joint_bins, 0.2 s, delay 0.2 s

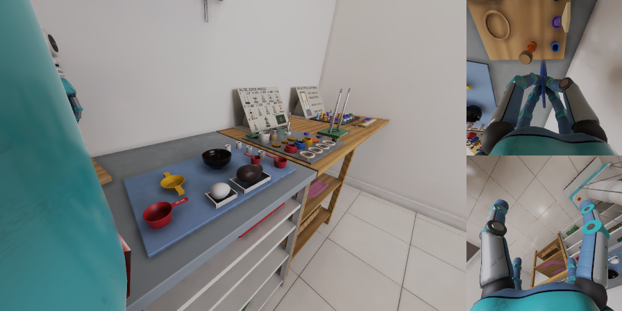R joints 88 87 -62 105 -70 103 130, 410 -388 350, 0 0 -100, 1 100 0, 126, tips 0 -73 123, 72 0 123, 0 72 123, -72 0 123. L joints 19 122 -96 64 -13 58 65, 58 823 180, 1 0 -100, -83 56 -1, 3, tips 0 7 123, 10 0 122, 0 -9 123, -8 0 123. Torso joints 426. Base. Head 50 25. Camera 136 70 292, 58 69 -42, 76 -64 0

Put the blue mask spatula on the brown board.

128 128 128 128 128 128 128 255 128 128 128 128 128 128 128 128 128 128 128 128 127 125 123 121 135 132 123 0 128 128 128 128 128 129 128 128 128 128 128 128 128 128 128 128 128 128
